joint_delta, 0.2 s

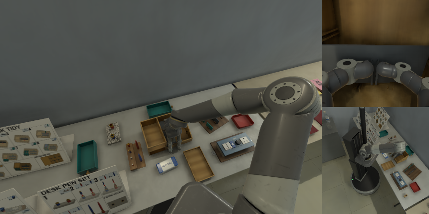R joints -9 57 51 121 -100 38 -123, 359 420 45, 9 24 -97, -53 -81 -25, 4, tips 0 -15 158, 30 115 165, 0 12 161, -30 115 165. Torso joints 776. Base. Head 38 53. Camera -2 202 877, 47 37 -80, 61 -79 0

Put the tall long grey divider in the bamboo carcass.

R500500500499501500500496t500503498i500492505m500491496r500492505 B500500500 E501500
